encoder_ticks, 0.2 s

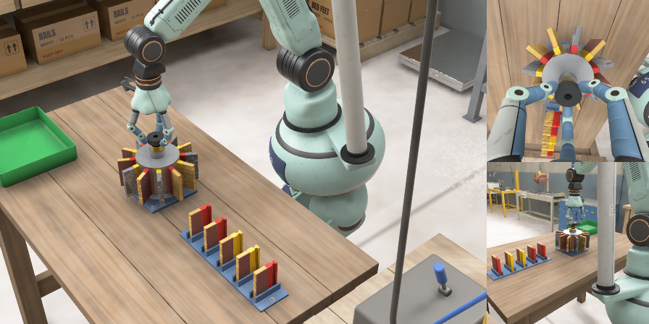R joints -17 7 109 -3 55 -166, 392 121 170, -1 0 -100, -100 -8 1, 37, tips 0 -26 146, 22 14 146, -24 13 147. Torso joints 203. Base. Camera 528 1509 1120, -20 -78 -60, -97 25 0
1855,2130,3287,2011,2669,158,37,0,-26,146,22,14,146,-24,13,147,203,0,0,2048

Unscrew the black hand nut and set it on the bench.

1855,2129,3286,2011,2670,159,22,0,-15,142,6,4,138,-6,4,139,203,0,0,2048
